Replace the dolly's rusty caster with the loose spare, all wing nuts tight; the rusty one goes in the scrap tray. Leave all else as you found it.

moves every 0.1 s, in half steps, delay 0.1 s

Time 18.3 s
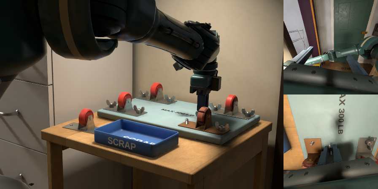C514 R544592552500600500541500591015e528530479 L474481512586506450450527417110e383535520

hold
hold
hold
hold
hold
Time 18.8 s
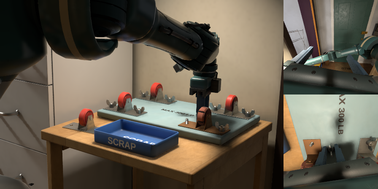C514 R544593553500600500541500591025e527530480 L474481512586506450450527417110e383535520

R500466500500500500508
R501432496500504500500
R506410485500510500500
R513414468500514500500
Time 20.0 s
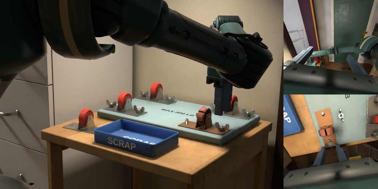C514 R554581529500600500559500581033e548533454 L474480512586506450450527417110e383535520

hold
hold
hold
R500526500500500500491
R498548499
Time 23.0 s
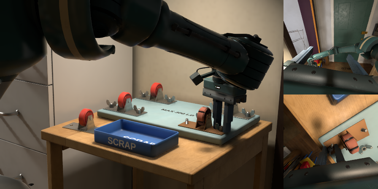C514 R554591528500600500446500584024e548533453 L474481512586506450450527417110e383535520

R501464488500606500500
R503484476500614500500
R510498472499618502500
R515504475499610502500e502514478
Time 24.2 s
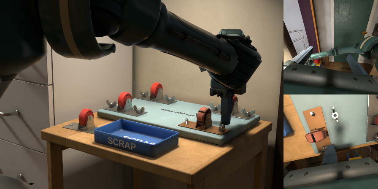C514 R555589534500600500559500581000e544535460 L474481512586506450450527417110e383535520

R475500436
R512500431
R549500452
R569500485498500501500
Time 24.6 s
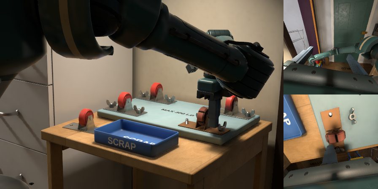C514 R550589523500600501559499581000e550536447 L474480512586506450450527417110e383535520

R563498529
R538498561
R497500568
R457500554
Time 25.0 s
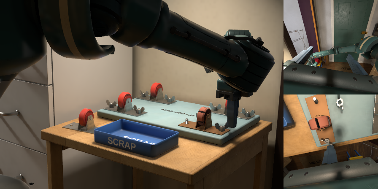C514 R561589530499600499559501581000e546534458 L474481512586506450450527417110e383535520

R432498518
R431498480e507526469
R462500443
R495500430
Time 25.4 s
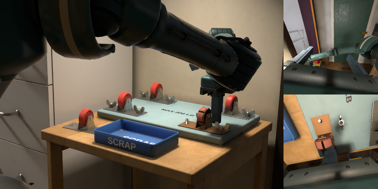C514 R550589533500600500559500581000e545536457 L474481513586506450450527417110e383535520

R539500445
R566500473
R566502515
R548500551
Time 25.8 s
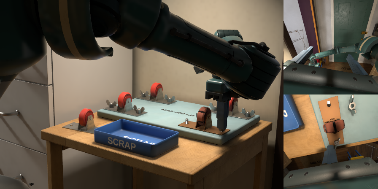C514 R555589522500600500559500581000e550536447 L474480512586506450450527417110e383535520

R508500565
R468498561
R437498530
R429498494
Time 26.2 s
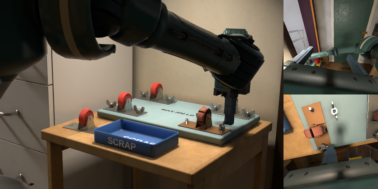C514 R558589533500600499559501581000e544534460 L474481512586506450450527417110e383535520

R451502453
R482500432
R526500439
R557500460
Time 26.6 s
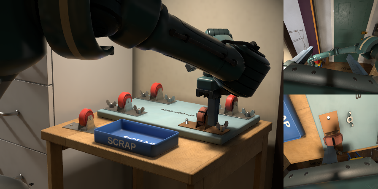C514 R549588525500600500559499581000e549537448 L474480512586506450450527417110e383535520

R568500503
R559500542
R521500564
R481498567
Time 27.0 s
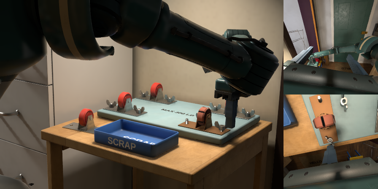C514 R561588527499600500559501581000e547534455 L474480512586506450450527417110e383535520

R444498542
R429498509e491522495
R442500464
R470500437
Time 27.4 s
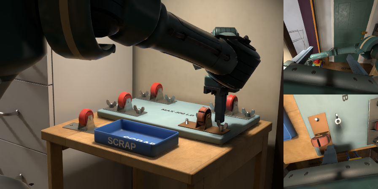C514 R552588534500600500559500581000e544536459 L474481513586506450450527417110e383535520

R511500432
R548500449
R563500491
R559498527
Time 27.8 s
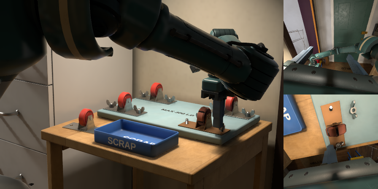C514 R554588522500600500559500581000e550536447 L474480512586506450450527417110e383535520

R533484530
R511474512
R502478501
hold
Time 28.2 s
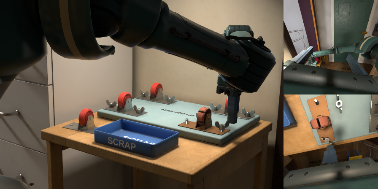C514 R560585526500600500559500581000e549534452 L474481513586506450450527417110e383535520

hold
hold
R484498506500466500524
R470498510500430500500
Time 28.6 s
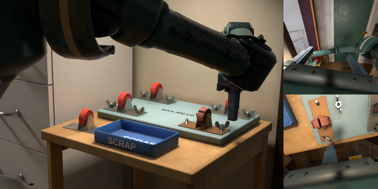C514 R560584526500600500559500581000e549534452 L474481513586506450450527417110e383535520

R469502512500416500500
R479508508501418498500
R488518505502428501500
R496526501502442501500
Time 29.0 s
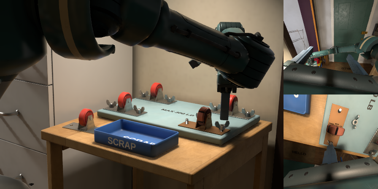C514 R554585528500600500501500600001e549533453 L474481512586506450450527417110e383535520

R500528500500466500500
R500524500500488500500
R500514500
R500508500500500500476
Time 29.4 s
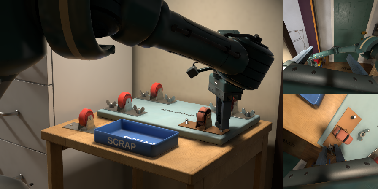C514 R554590528500600500480500598024e548534453 L474481512586506450450527417110e383535520

hold
hold
hold
R500498500500498500500
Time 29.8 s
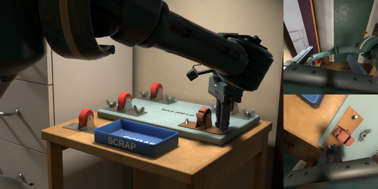C514 R554591528500600500479500598015e548534453 L474480512586506450450527417110e383535520

R500494500500484500500
R500490500500470500500
R500492500500476500500
hold
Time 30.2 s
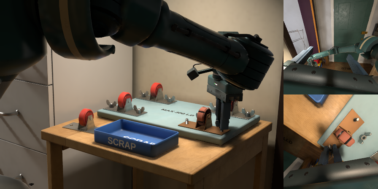C514 R554590528500600500468500595015e548534453 L474481512586506450450527417110e383535520

hold
R500488500500494500500
R502478501500492500500
R505478510500510500500
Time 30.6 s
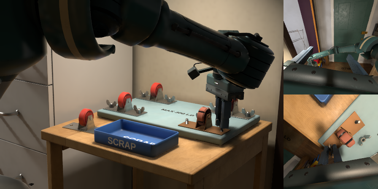C514 R554589528500600500463500593015e549533453 L474481512586506450450527417110e383535520

R508484523500532500500
R509494534500550500500
R514502539500558500500
R515508542500562500500
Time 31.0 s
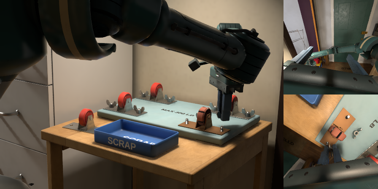C514 R556585534500600500487500599015e545531460 L474481512586506450450527417110e383535520

R514512539500560500500
R510518530501554498500
R508522521501546498500
R505524512500532500500
